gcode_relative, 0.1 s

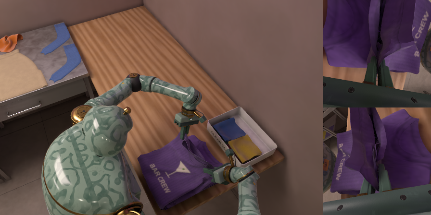R 477 -104 932, -28 69 -67, 95 8 -32, 8. L 473 94 938, -35 -31 -89, -93 2 36, 5. Base. Camera 87 -488 1984, 28 58 -77, 88 -47 -3

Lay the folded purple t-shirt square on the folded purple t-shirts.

T1 G91 G1 X3.3 Y0.0 Z-2.3 A-0.1 B1.0 C0.0 S8.5
T2 G91 G1 X2.5 Y-0.4 Z-2.4 A0.3 B0.6 C0.1 S3.0
